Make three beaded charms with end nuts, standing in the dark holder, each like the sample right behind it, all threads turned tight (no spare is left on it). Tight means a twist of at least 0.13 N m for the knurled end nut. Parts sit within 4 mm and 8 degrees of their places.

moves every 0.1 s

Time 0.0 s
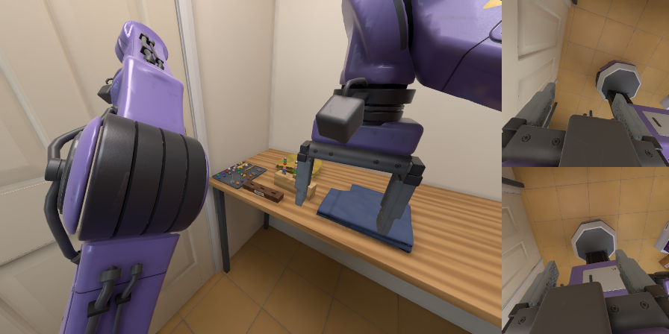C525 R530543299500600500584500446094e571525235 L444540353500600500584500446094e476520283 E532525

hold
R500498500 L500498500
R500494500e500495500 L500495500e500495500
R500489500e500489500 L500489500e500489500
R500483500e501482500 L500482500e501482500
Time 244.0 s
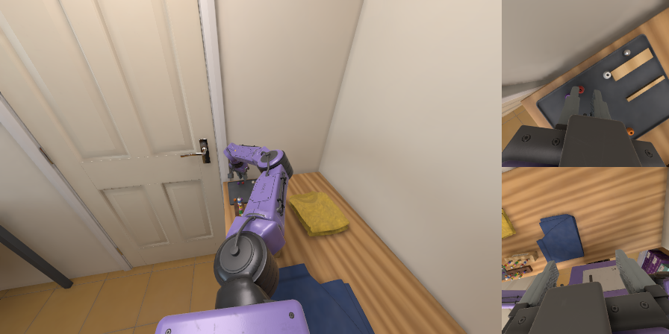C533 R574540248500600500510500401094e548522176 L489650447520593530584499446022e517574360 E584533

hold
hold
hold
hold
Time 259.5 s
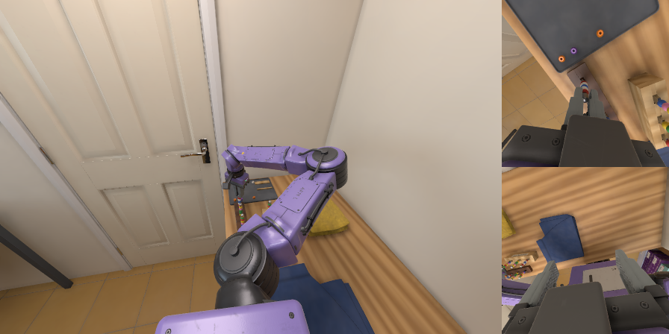C533 R574540248500600500510500401094e548522176 L486636395505600507585500447012e547561339 E584533

L499501499482500511500
L499500500485500510500
L499500500489500507500
L500500500494500504500
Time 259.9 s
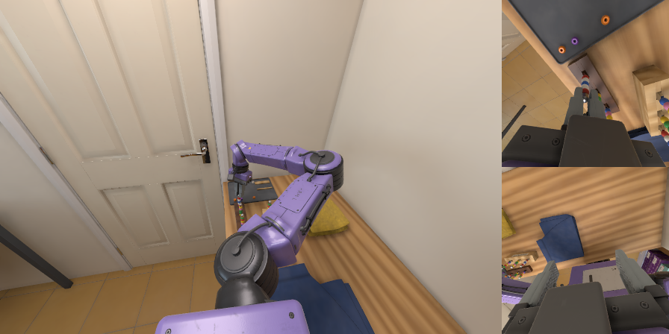C533 R574540248500600500510500401094e548522176 L486636395493599489585500447012e547564341 E584533

hold
hold
hold
L500500499500504500500
L501501499499508500500e503505499
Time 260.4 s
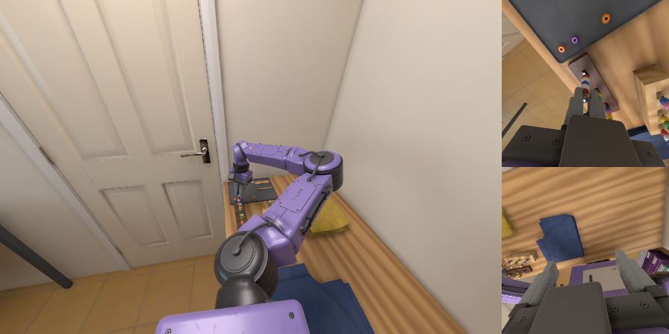C533 R574540248500600500510500401094e548522176 L486636395492599489584500446012e547565341 E584533

L501501499499514500500
L501501500500519500500
L501501499500522500500
L500501499500523500500
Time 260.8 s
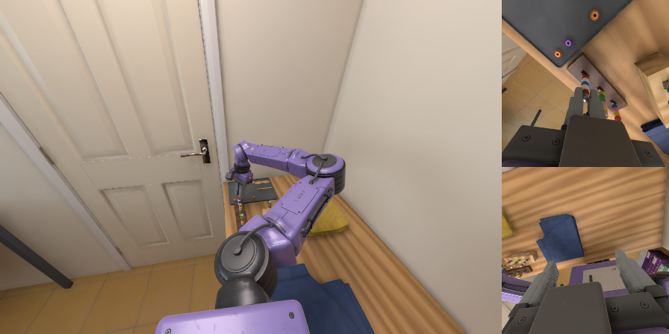C533 R574540248500600500510500401094e548522176 L487636395490599490572500430012e548567340 E584533

L500501499500523500500e506508496
L500501500500522500500
L501501500500521500500
L501501500500519500500
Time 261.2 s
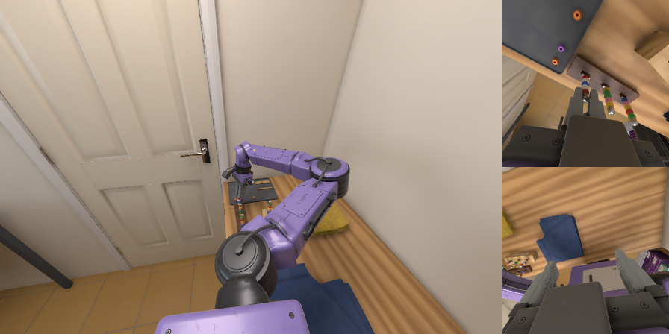C533 R574540248500600500510500401094e548522176 L487636395488599493550500414012e550569338 E584533

L500501499500514500500
hold
hold
hold
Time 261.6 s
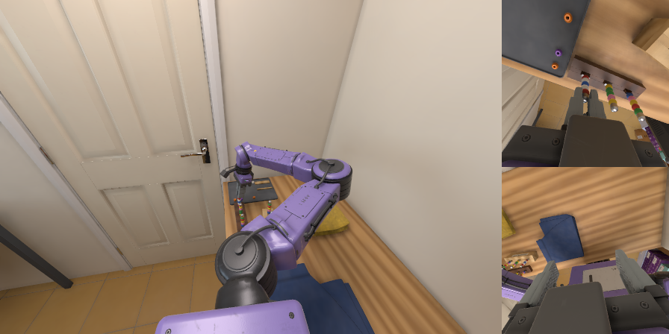C533 R574540248500600500510500401094e548522176 L487636395487599495539500408012e551569337 E584533

hold
L500501500500499500510
L500501500500499500507
hold
hold
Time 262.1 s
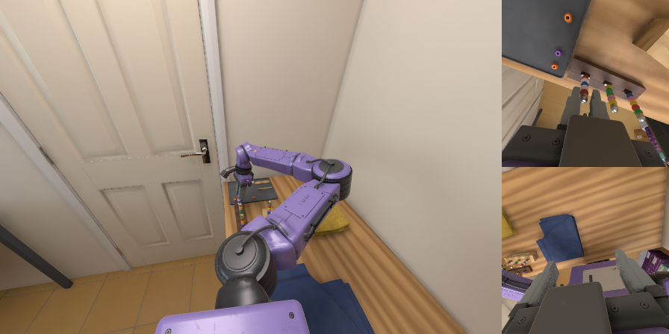C533 R574540248500600500510500401094e548522176 L487636394487599494540500408019e551569337 E584533

L500499500500500499500
L499499499501500497500
L499500499503500494500
L497501499504500491500
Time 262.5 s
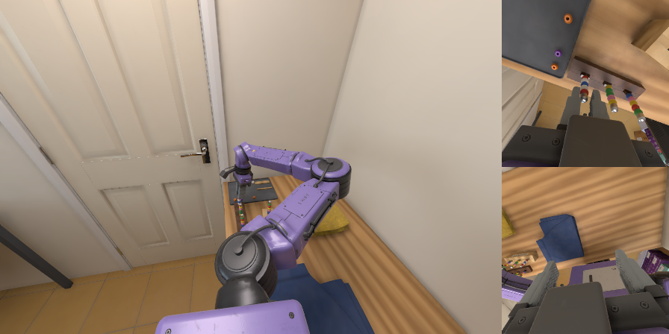C533 R574540248500600500510500401094e548522176 L487636394490599495540500408019e550568338 E584533

L497501500504500491500
L497500500503500493500
L499500500502488495500e496496503
L500500499501467498500
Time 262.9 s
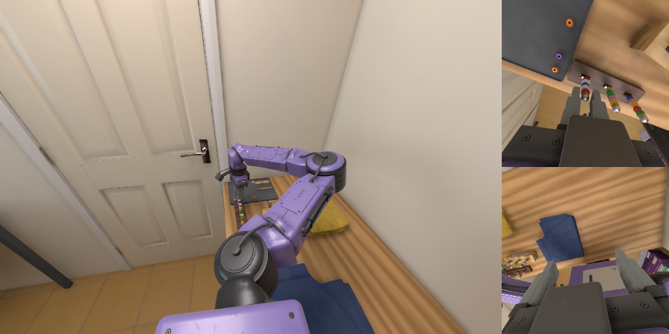C533 R574540248500600500510500401094e549522176 L486636394499600499542500409019e548564340 E584533

L500500499501448499500e498495500
L500500500500437500500
L500499500500434500500e497493500
L500499500500434500500
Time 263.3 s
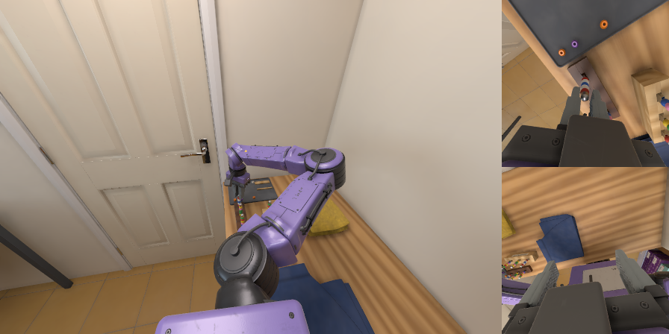C533 R574540248500600500510500401094e548522176 L486636394500600500590500457019e547562340 E584533

L500500500500434500500e498494499
L500500500500434500500
L500500500500434500500e498495500
L500500500500434500500
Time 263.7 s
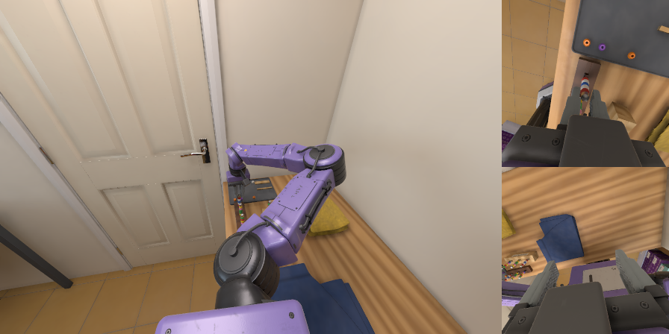C533 R574540248500600500510500401094e548522176 L486636394500600500594500535019e546559340 E584533

L500500499500434500500e498496500
L500500499500434500500
L500499500500434500500e498497500
L500499500500434499500
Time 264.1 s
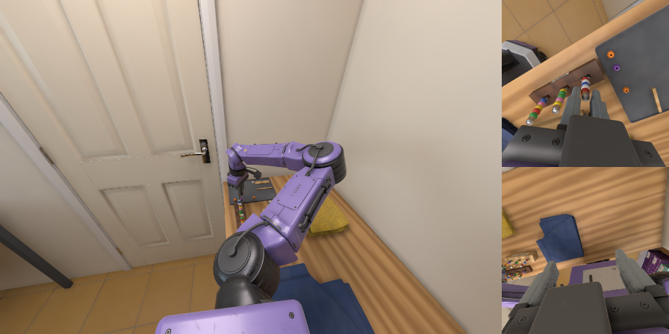C533 R574540248500600500510500401094e548522176 L486636394500600500540500592019e545558339 E584533

L500500500500434500500e499497500
L500500500500434500500
L500500500500434500500e500498499
L500500500500434500500
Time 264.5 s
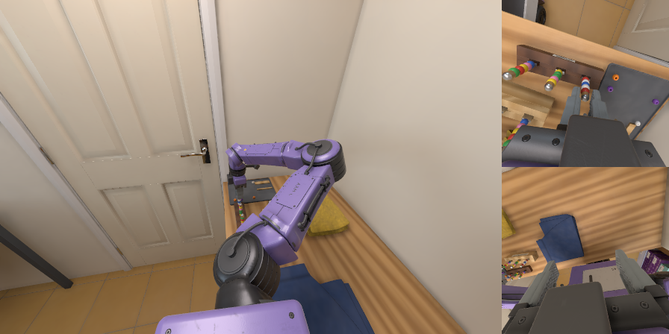C533 R574540248500600500510500401094e549522176 L486637394500600500462500593019e544556339 E584533

L500500499500434500500e500499499
L500500500500434500500
L500500500500434500500e500498499
L500499500500434500500
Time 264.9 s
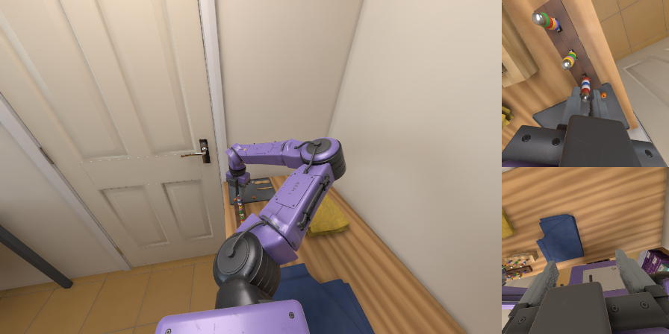C533 R574540248500600500510500401094e548522176 L486636394500600500407500537019e544555339 E584533

L500499500500446500500e500499500
L500500500500467500500
hold
L500500500
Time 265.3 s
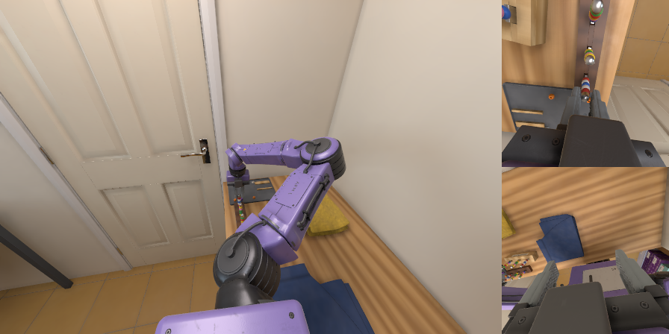C533 R574540248500600500510500401094e548522176 L486637394500600500401500489019e543555339 E584533

L500500500500500500488
hold
hold
hold
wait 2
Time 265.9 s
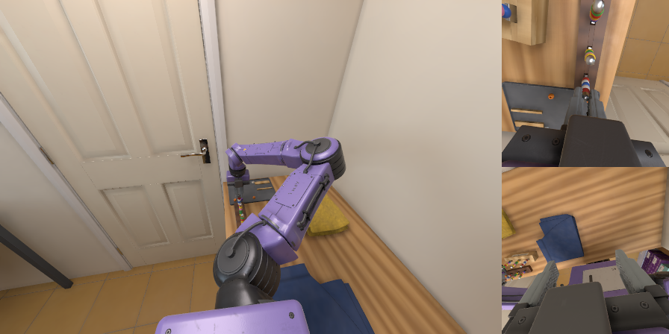C533 R574540248500600500510500401094e548522176 L486637394500600500401500489012e543555339 E584533

L500500500500522500500
L500500500500545500500e502502499
L500500500500562500500
L500500500500566500500e502504500
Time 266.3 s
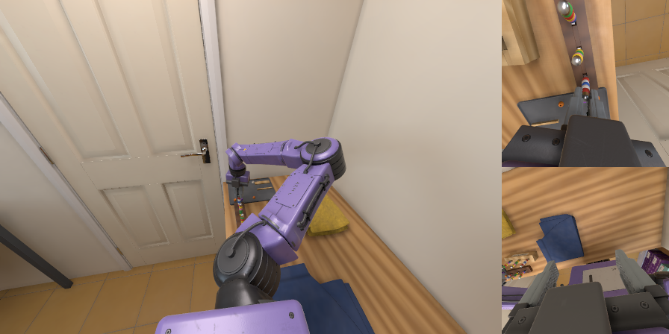C533 R574540248500600500510500401094e548522176 L486637394500600500405500531012e544555339 E584533

L500500500500566500500
L500500499500566500500e503504500
L500500499500566500500
L500500499500567500500e503505500
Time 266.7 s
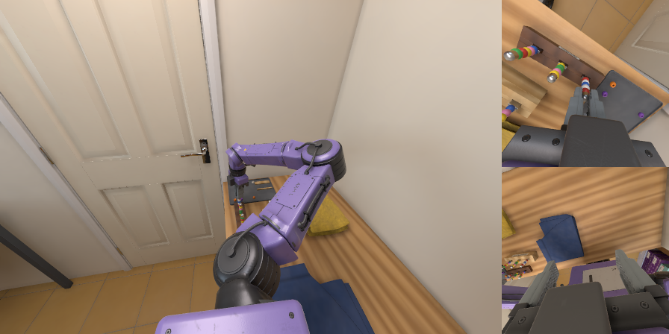C533 R574540248500600500510500401094e548522176 L486637394500600500456500590012e544556339 E584533

L500500500500567500500
L500500500500567500500e502506501
L500500500500567500500
L500500500500567500500e502506501
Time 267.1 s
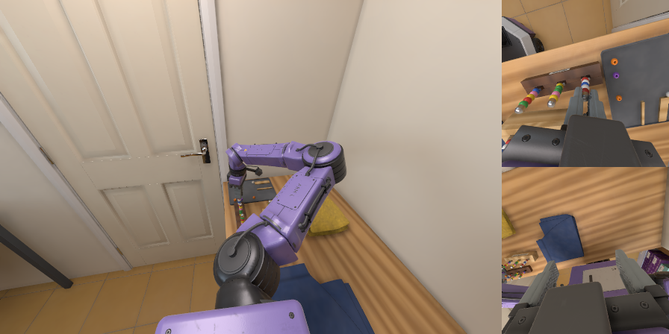C533 R574540248500600500510500401094e548522176 L486637394500600500535500594012e545558339 E584533

L500500500500566500500
L500500500500566500500e502507501
L500500500500566500500
L500500500500567500500e503506500
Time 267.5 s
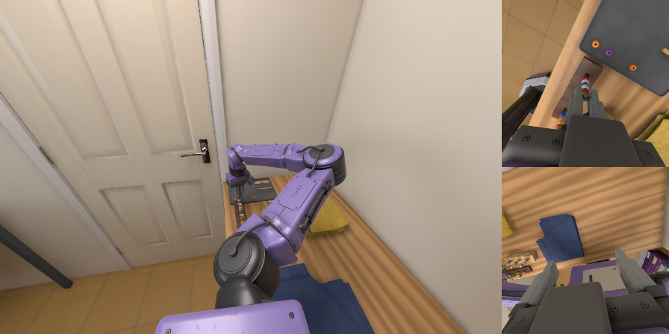C533 R574540248500600500510500401094e548522176 L486637394500600500592500540012e546559340 E584533

L500500500500567500500e503508501
L500500500500567500500
L500500499500567500500e502507501
L500500499500567500500
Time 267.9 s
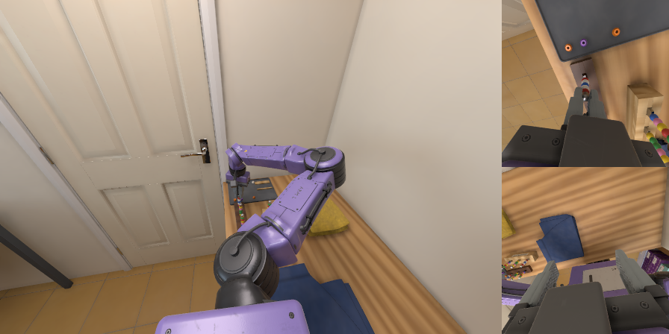C533 R574540248500600500510500401094e548522176 L486637394500600500592500461012e546562340 E584533

L500500499500566500500e504510500
L500500500500566500500
L500500500500566500500e503511501
L500500500500567500500
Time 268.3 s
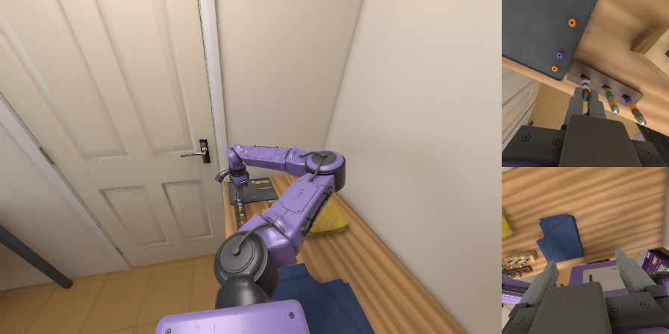C533 R574540248500600500510500401094e548522176 L486637394500600500535500406012e547565340 E584533

L500500500500567500500e503511501
L500500500500567500500
L500500500500566500500e504512500
L500500499501563500500
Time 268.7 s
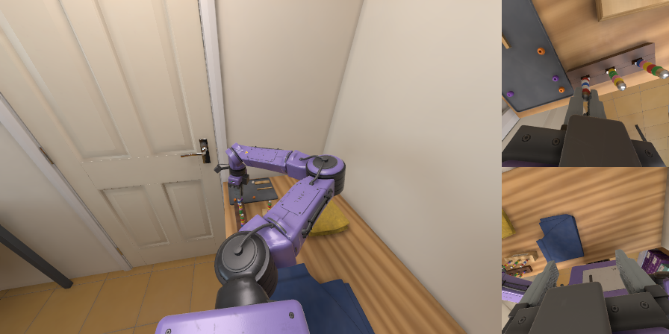C533 R574540248500600500510500401094e548522176 L486637394500600500457500410012e548568340 E584533

L500500499501544500500
L500500500500523500500
L500500500
hold
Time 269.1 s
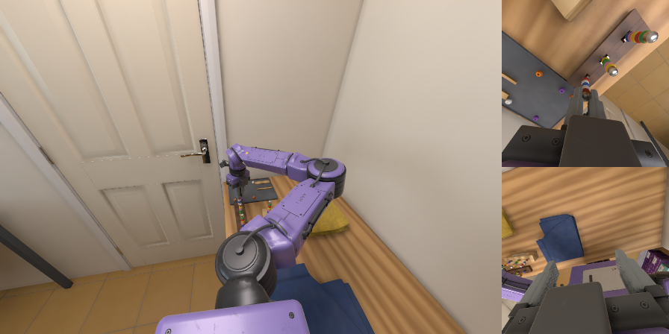C533 R574540248500600500510500401094e548522176 L486637394500600500425500433012e549570340 E584533

hold
L500500500500481500510e500500500
L500500500500461500507
L500500500500443500500e498493500
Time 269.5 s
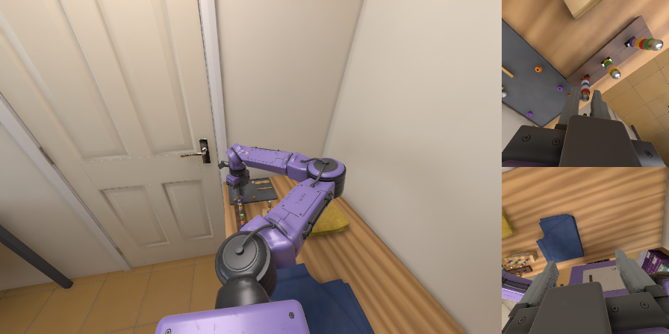C533 R574540248500600500510500401094e548522176 L486637394500600500439500421019e549569340 E584533

L500500500500436500500
L500500499500433500500e498490499
L500499500500432500500
L500499499500432500500e497492500
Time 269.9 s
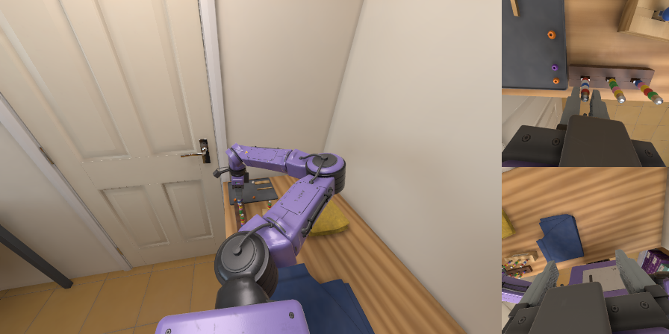C533 R574540248500600500510500401094e548522176 L486637394500600500514500401019e548566340 E584533

L500499500500431500500
L500500500500431500500e497493500
L500500500500431500500
L500500500500432500500e497493500
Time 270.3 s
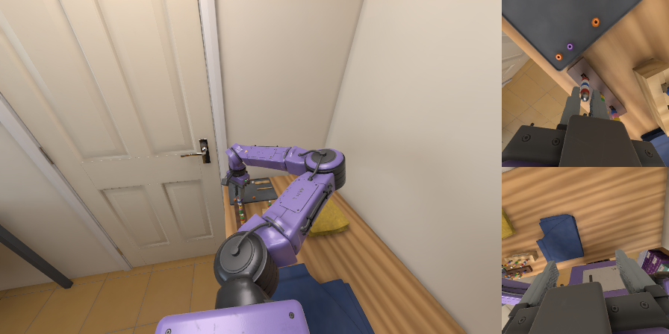C533 R574540248500600500510500401094e548522176 L486637394500600500583500444019e547562340 E584533

L500500500500432500500
L500500500500431500500e497494500
L500499500500431500500e497495500
L500499499500431499500
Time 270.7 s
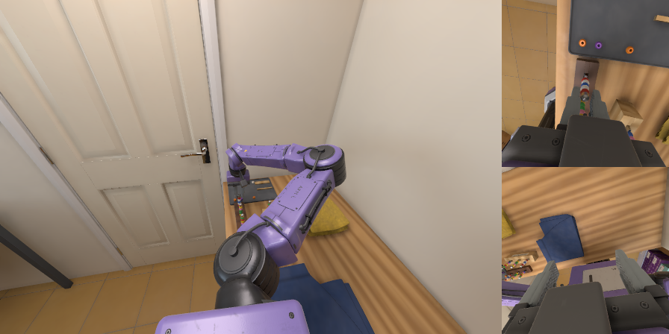C533 R574540248500600500510500401094e548522176 L486637394500600500597500524019e546560340 E584533

L500499500500432499500e498495500
L500500500500431500500
L500500500500431500500e498496500
L500500500500431500500e498496500
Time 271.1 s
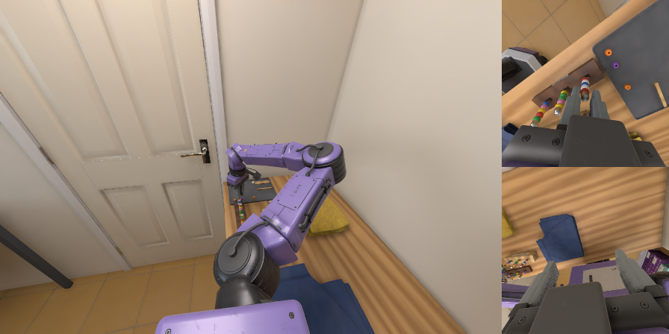C533 R574540248500600500510500401094e548522176 L486637394500600500548500588019e545558339 E584533

L500500499500432500500
L500499500500432500500e498497500
L500500500500431500500
L500499500500431500500e499498500
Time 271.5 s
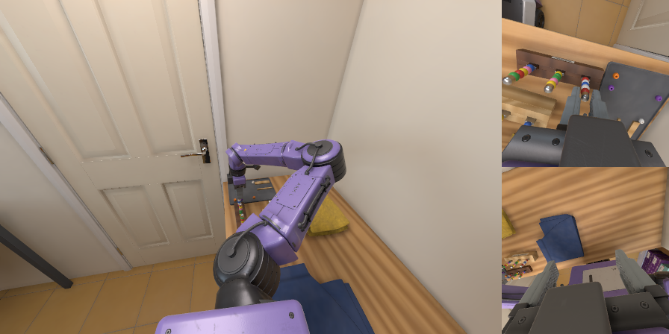C533 R574540248500600500510500401094e548522176 L486637394500600500467500594019e544556339 E584533

L500500500500431500500
L500500499500432500500e499498500
L500500499500432500500
L500500500500431500500e500499499
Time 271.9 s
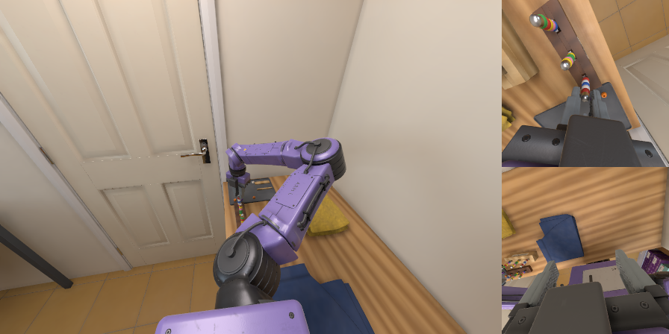C533 R574540248500600500510500401094e548522176 L486637394500600500408500539019e544555339 E584533

L500499500500435500495
L500500500500453500500
L500500500500479500492
L500500500500514500500e502503500
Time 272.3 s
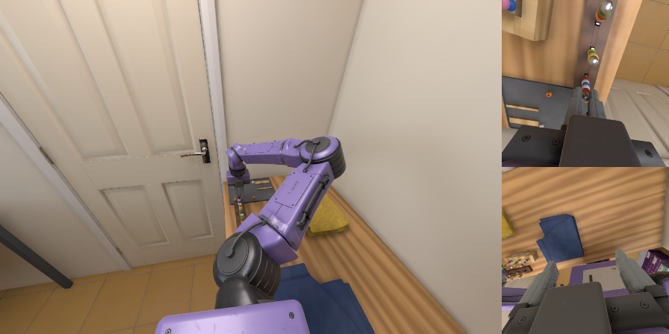C533 R574540248500600500510500401094e548522176 L486636394500600500402500480012e543554339 E584533

L500500500500543500500
L500500500500561500500e503504500
L500500500501567500500
L500500500501568500500e502504500
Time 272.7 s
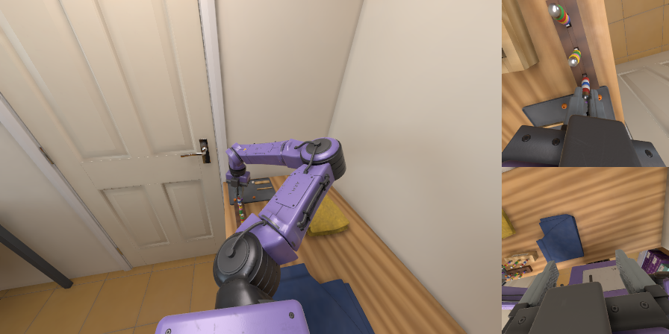C533 R574540248500600500510500401094e548522176 L486637394500600500408500540012e544555339 E584533

L500500500500568500500
L500500500500568500500e503505500
L500500500500568500500
L500500499500568500500e502505501
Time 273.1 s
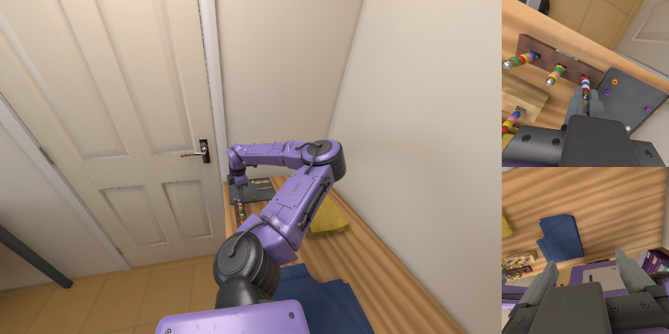C533 R574540248500600500510500401094e548522176 L486637394500600500467500594012e544556339 E584533

L500500499500568500500
L500500500500568500500e503505500
L500500500500568500500
L500500500500568500500e502506501
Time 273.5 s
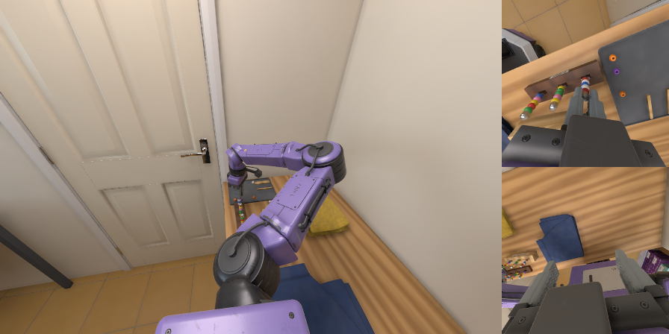C533 R574540248500600500510500401094e548522176 L486637394500600500547500588012e545558340 E584533

L500500500500568500500
L500500500500568500500e503507500
L500500500500568500500
L500500500500568500500e503508501
